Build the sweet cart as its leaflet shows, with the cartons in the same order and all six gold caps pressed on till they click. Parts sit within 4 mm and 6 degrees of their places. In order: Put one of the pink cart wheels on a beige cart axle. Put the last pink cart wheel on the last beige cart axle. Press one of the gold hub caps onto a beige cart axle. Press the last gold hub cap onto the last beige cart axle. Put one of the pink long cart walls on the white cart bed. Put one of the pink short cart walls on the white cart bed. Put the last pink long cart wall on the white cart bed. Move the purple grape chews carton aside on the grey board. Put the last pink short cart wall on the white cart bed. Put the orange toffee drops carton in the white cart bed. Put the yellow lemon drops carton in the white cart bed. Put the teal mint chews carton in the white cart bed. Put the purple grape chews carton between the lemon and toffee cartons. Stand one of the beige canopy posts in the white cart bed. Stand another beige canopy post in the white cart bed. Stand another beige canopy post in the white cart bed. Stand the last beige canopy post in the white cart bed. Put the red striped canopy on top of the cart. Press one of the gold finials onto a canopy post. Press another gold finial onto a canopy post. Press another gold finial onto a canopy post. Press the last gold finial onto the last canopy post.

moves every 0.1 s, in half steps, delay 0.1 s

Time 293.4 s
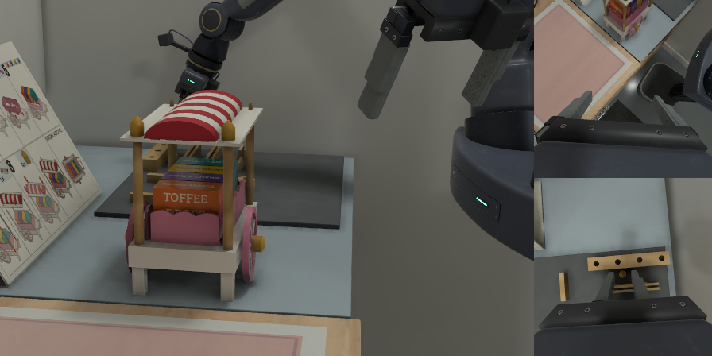C516 R458598654459591504510500600030e541498628 L539539429475589539584500554110e609458453

R502500500
hold
hold
hold
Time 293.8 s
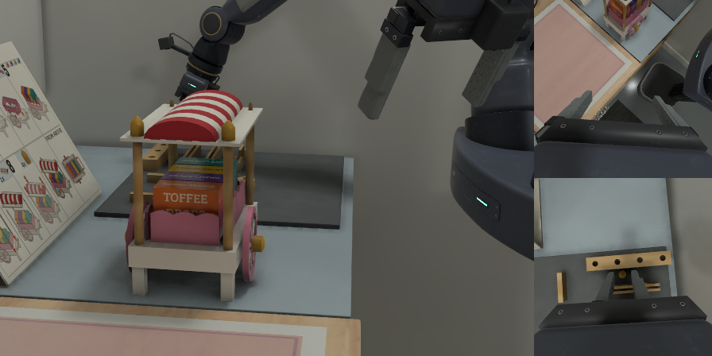C516 R458599654459591504510500600030e540498629 L539539429475589539584500554110e609458453

hold
hold
hold
R502498498
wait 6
R502512500
R502530498
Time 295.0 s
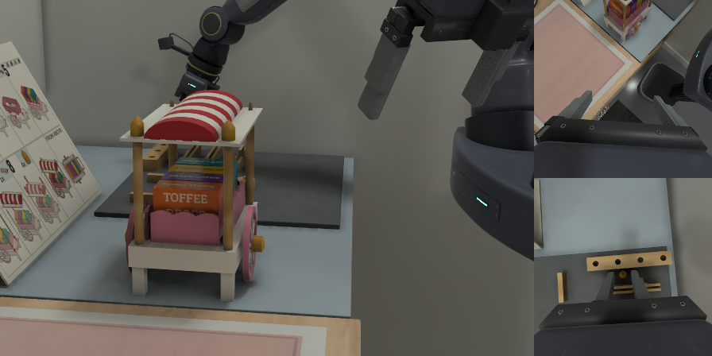C516 R458599654459591504510500600030e540498628 L539539429475589539584500554110e609458453

R500542498
R500544500
R502540500
R502528500
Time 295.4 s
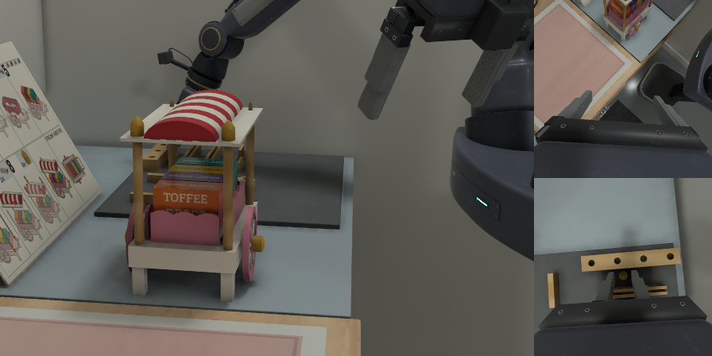C516 R457607654459591504510500600030e538503630 L539539429475589539584500554110e609458453

R502514500
R502504500
hold
R502496500500500500470
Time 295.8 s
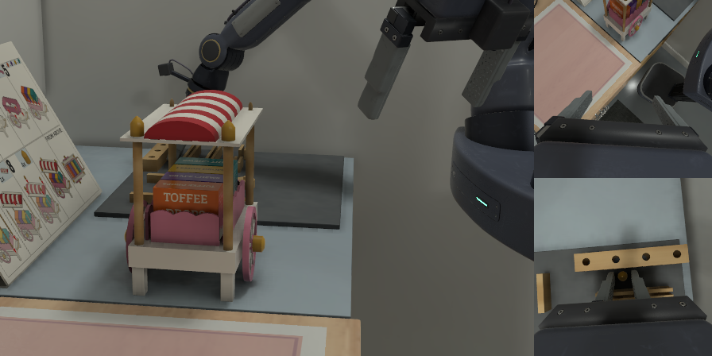C516 R457611654459591504510500600030e537506630 L539539429475589539584500554110e609458453

hold
hold
hold
hold
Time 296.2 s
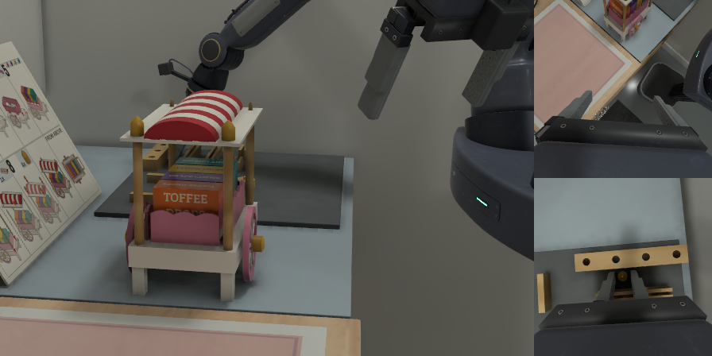C516 R457611654459591504510500600020e537506630 L539539429475589539584500554110e609458453

hold
hold
hold
R500462500
R502426498
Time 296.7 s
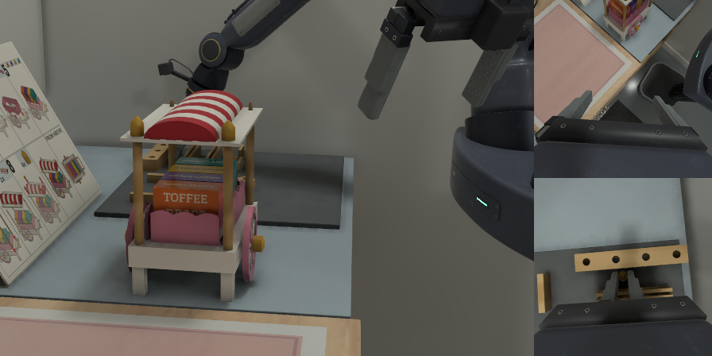C516 R458611654459591504510500600016e537506630 L539539429475589539584500554110e609458453

R509410480500498500500
R516416459500496500500
R523424440500494500500
R531430423500494500500
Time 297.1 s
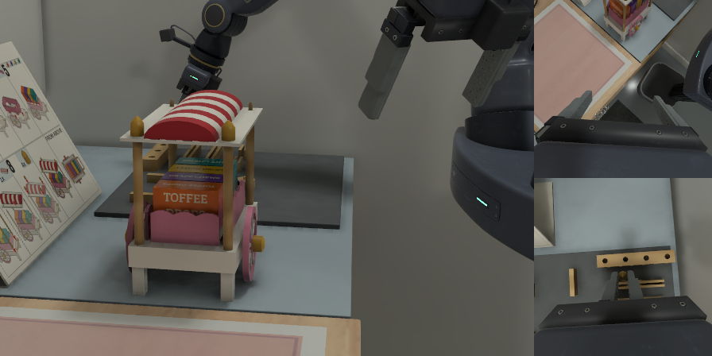C516 R459592648458591504508500600016e542493626 L539539429475589539584500554110e609458453

R534442414500494498500
R535448410500494498500
R536452406500494500500
R538456403500494500500
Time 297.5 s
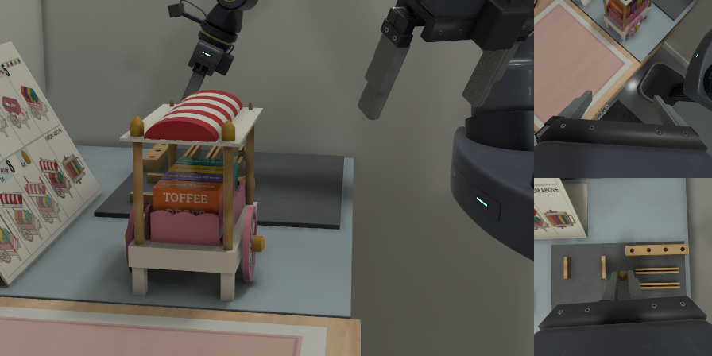C516 R466580629459591502503499600016e549478617 L539539429475589539584500554110e609458453

R536458406500494498500
R536460404500494498500
R536464406500494500500
R538464403500494500500
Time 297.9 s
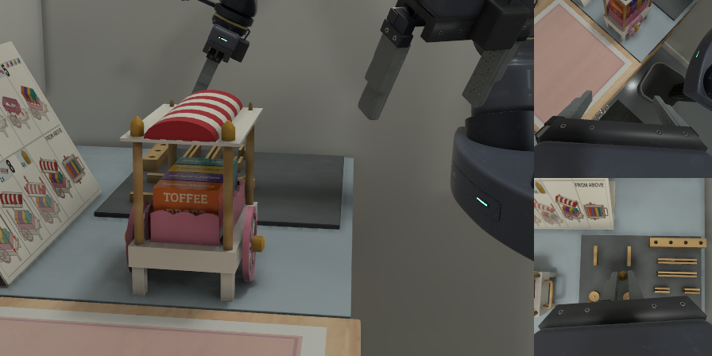C516 R474571608459591500499499600016e557468607 L539539429475589539584500554110e609458453

R538464405500494500500
R538466403498494500500
R538466401498494498500
R538468401500494498500
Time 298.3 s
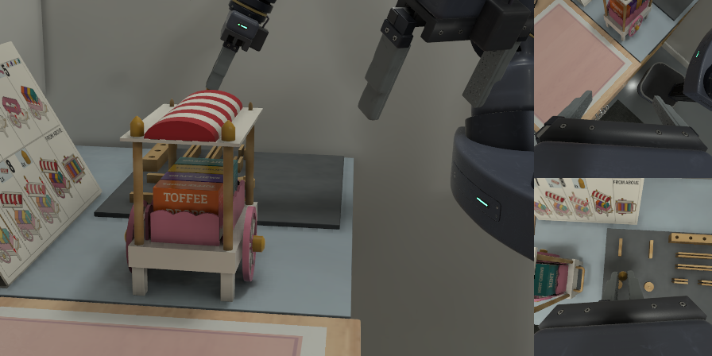C516 R482564586459591498494500600016e566461598 L539539429475589539584500554110e609458453

R536470404500494500500
R538470403500496500500
R540472401500494500500
R540476401500494500500
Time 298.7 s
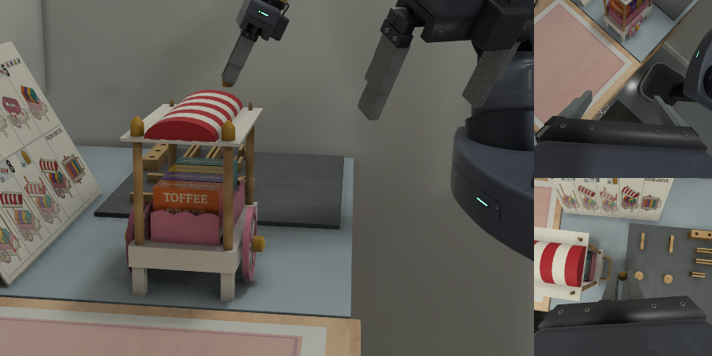C516 R490557565459591497490499600016e573457590 L539539429475589539584500554110e609458453

R536480406500494500500e520492457
R533486412500494500500
R527500435
R518512459
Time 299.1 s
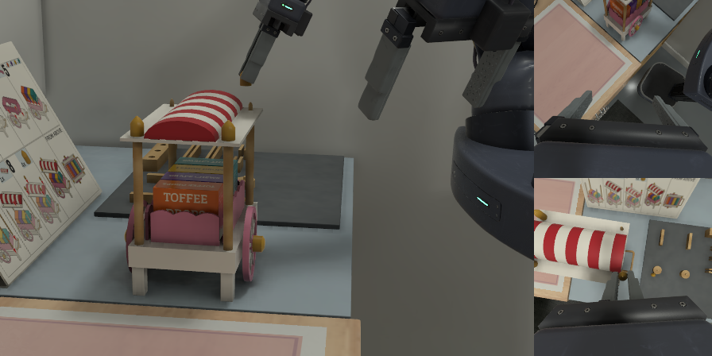C516 R497554545459591495486499599016e577456581 L539540429475589539584500554110e609458453

R509516482498498498500
R503512495
R503506504
R502502502
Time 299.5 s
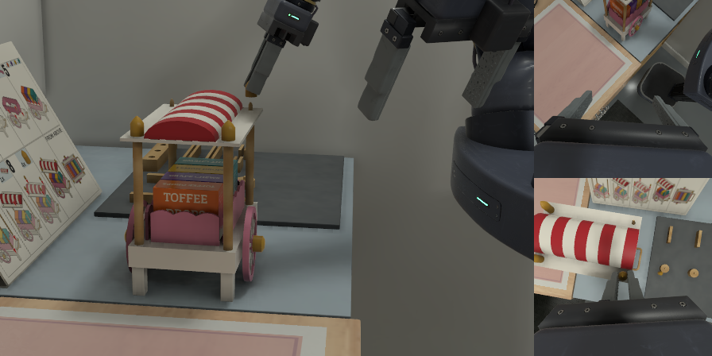C516 R499557541460591494485500599016e576456577 L539540429475589539584500554110e609458453

hold
hold
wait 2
R503498504
R503498506
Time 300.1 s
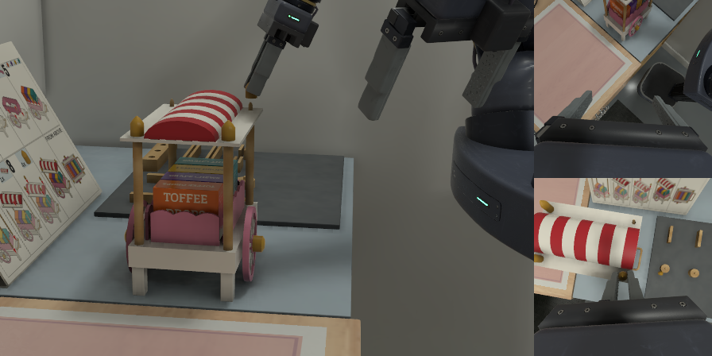C516 R499557541460591494485500599016e576456577 L539540429475588539584500554110e609458453

hold
hold
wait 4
R500502502
R500506502
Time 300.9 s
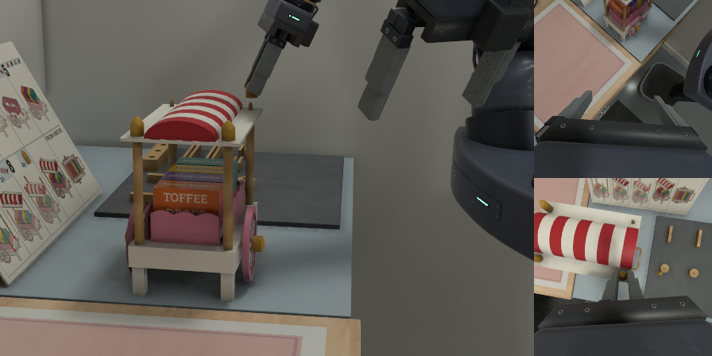C516 R499557541460591494485500599016e576456577 L539540429475588539584500554110e609458453

R500508502
R500508502
R502506502
R503506504
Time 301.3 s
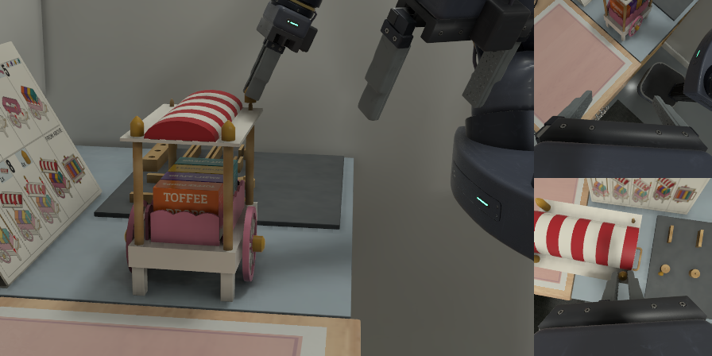C516 R498559541460591494485500599016e575457576 L539540429475588539584500554110e609458453

R503506504
R503508504
R502506502
hold
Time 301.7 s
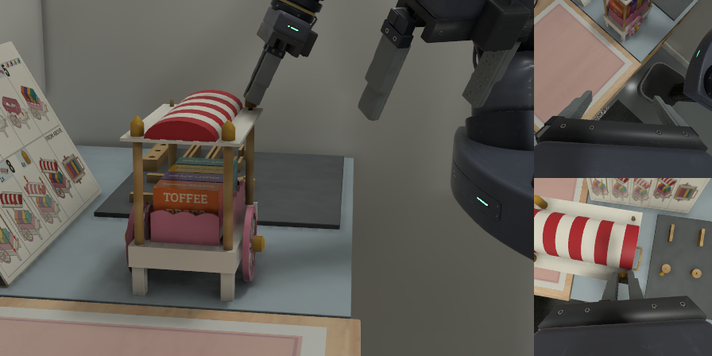C516 R499561542460591494485500599016e575457575 L539540429475588539584500554110e609458453

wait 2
R502500502
R502504502
R502506502
R503508504
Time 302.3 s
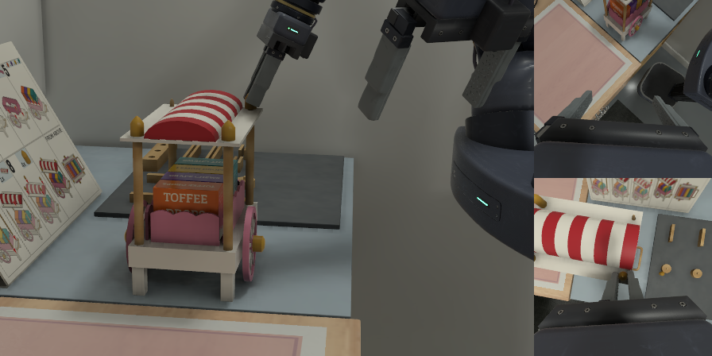C516 R499561541460591494485500599016e574457575 L539540429475588539584500554110e609458453

R503514504
R503518504
R503522506
R503500504500500500500
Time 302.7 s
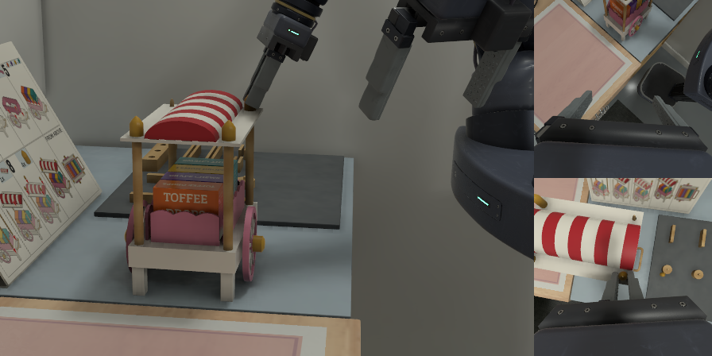C516 R498561541459591494485500599016e574457574 L539539429475588539584500554110e609458453

R503498506502500498500
hold
hold
hold
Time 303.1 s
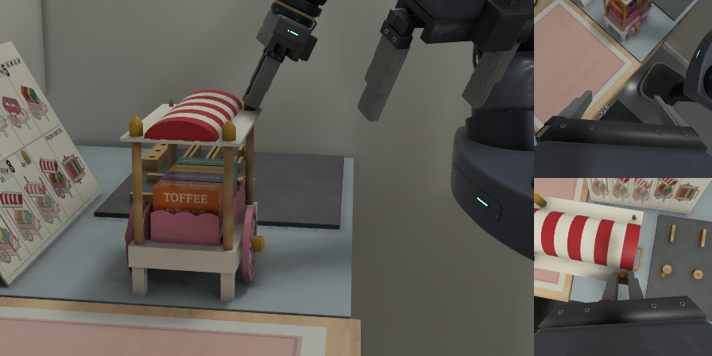C516 R498562541459591494485500599016e574457575 L539540429475588539584500554110e609458453

hold
R503498504500500500510
hold
R502498502502500500500
hold
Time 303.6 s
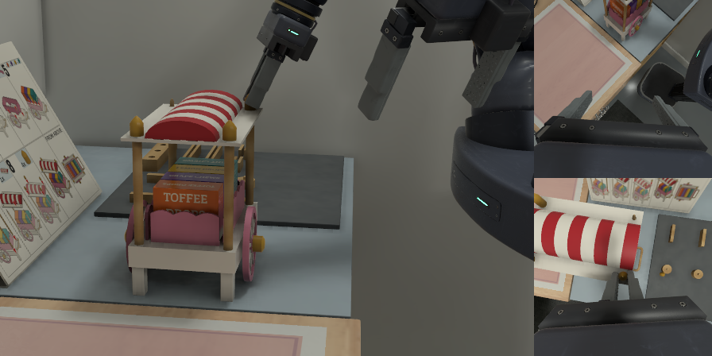C516 R498562541459591494485500599016e574457575 L539540429475588539584500554110e609458453

hold
hold
hold
hold
R503474504
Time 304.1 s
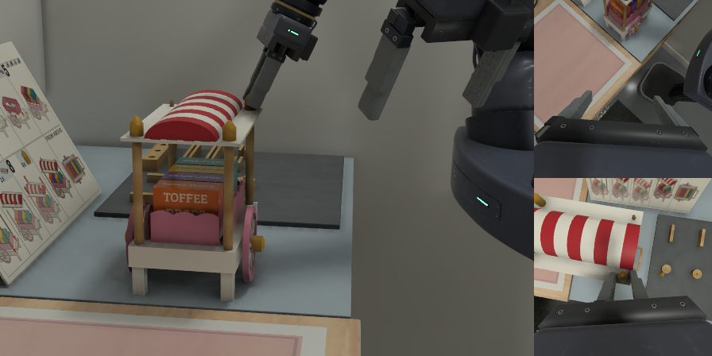C516 R498561541459591495485499599026e574457574 L539540429475588539584500554110e609458453

R503450504500498500504
R503444504502486500500
R503450506506472497500
R500458516508464497500
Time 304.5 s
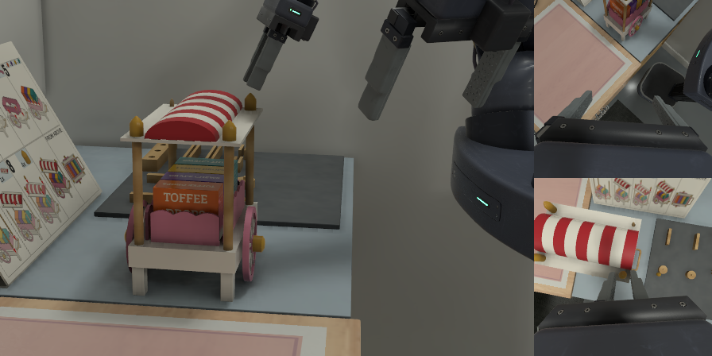C516 R499553542460591493481498598026e577456580 L539540429475588539584500554110e609458453

R500462526508462497500
R500472538508462497500
R499484547508462497500
R500496551508462497500
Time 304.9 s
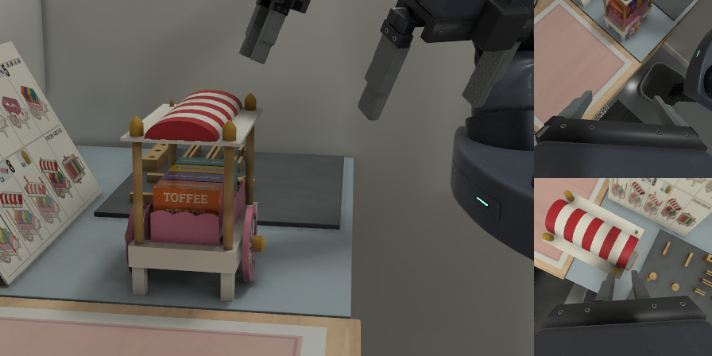C516 R498546545464593489458494590030e578455591 L539540429475588539584500554110e609458453

R499506549510462499500
R501512548510462499500
R499516549508462497500
R501522544508462497500
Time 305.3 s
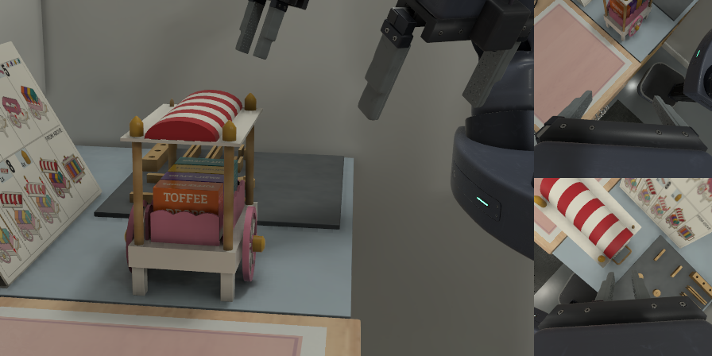C516 R498546557470594485431489571030e578456598 L539540429475588539584500554110e609458453

R500528542510462497500
R501534536508462497500
R501538534508462499500
R502542530508462499500
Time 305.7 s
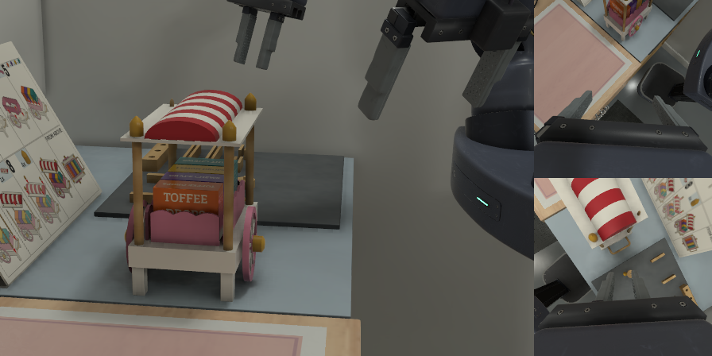C516 R497551565476596484415488551030e575458601 L539539429475588539584500554110e609458453

R502544526510462497500
R501544522510462497500
R503546520508462499500
R502548516508464499500
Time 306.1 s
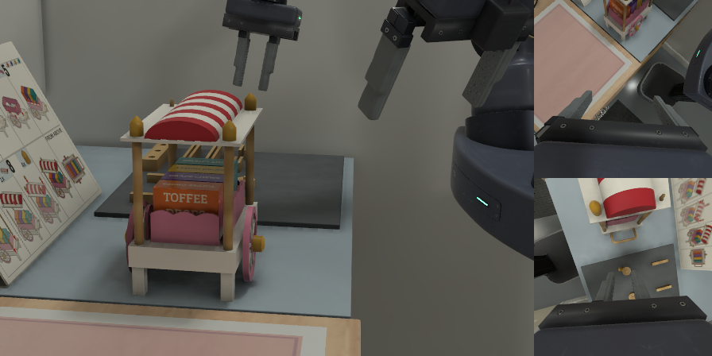C516 R497561571483597484404488524030e568461602 L539539429475589539584500554110e609458453

R502548514508464497500
R504548512508462497500
R504548512508462499500
R503548510508464499500
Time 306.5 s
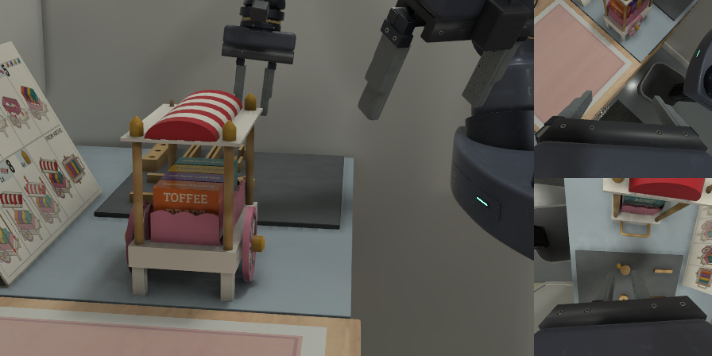C516 R498572574490598486401489495030e560465603 L539539429475589539584500554110e609458453

R501548510510462497500
R501550510510462497500
R503550508508462499500
R505550505508462499500
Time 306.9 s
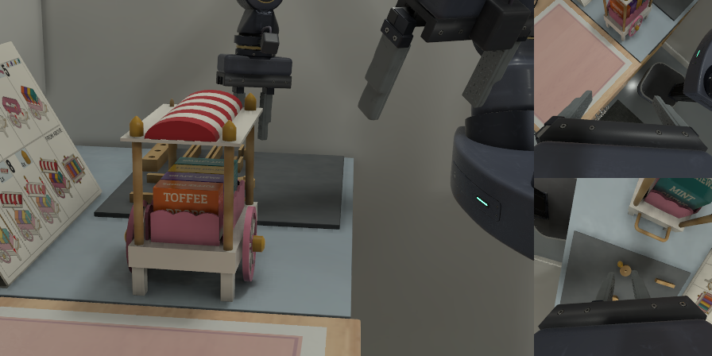C516 R498584576496599491407493463030e552470603 L539539429475589539584500554110e609458453

R503546506508464499500
R503542504508468497500
R503536504506474497500e474520486
R503530504504478499500
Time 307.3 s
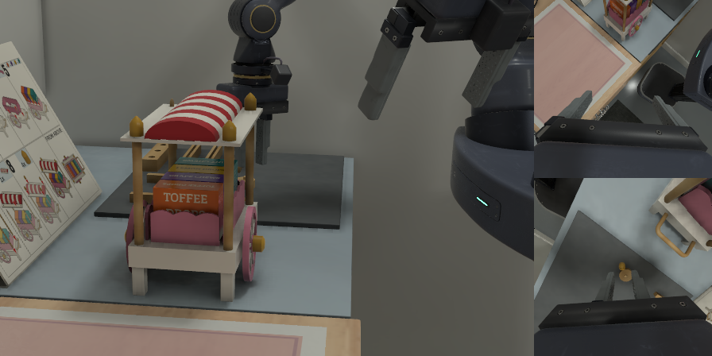C516 R498594577500600496420497440030e545476601 L539539429475589539584500554110e609458453

R502524502504480499500
R502512502
hold
hold
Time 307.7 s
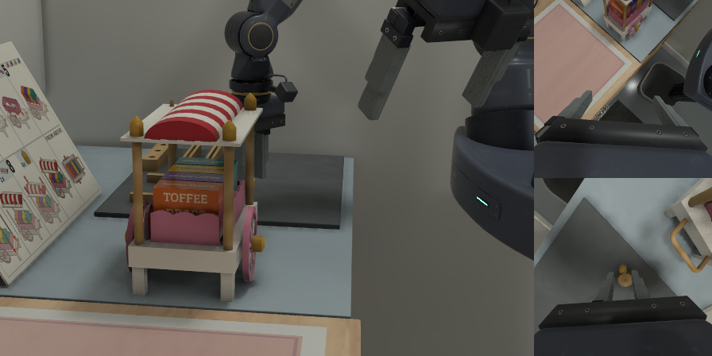C516 R498600578501600499429500429030e541479600 L539540429475589539584500554110e609458453

hold
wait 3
R500516500
R500532500
R500542502
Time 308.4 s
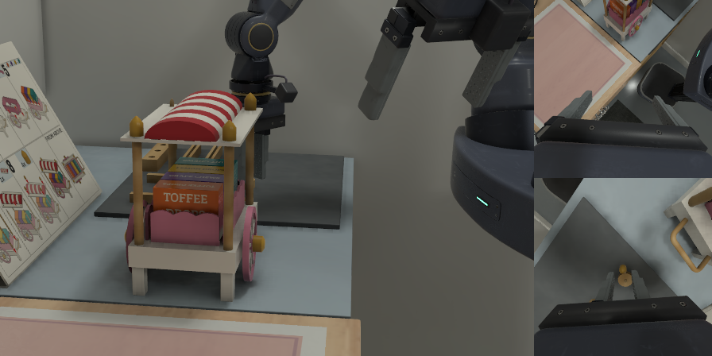C516 R498600578501600499429500429030e540480599 L539539429475589539584500554110e609458453

R500544502
R502540502
R502530502
R502514502
